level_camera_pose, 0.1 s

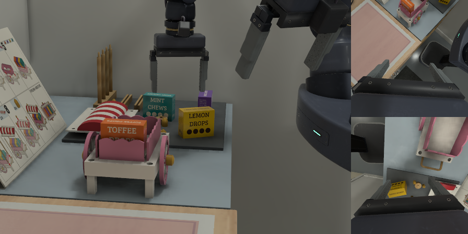R 12 284 1250, 0 100 0, -98 0 -18, 102. L 141 129 718, -25 88 40, 85 0 53, 110. Base. Camera 444, 1 28 96, 100 -2 0
R503571562500600500402500482102 L535532430475588540585500553110 B500500500

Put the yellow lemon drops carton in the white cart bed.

R509574574500600500403500475102 L535532430475589539585500553110
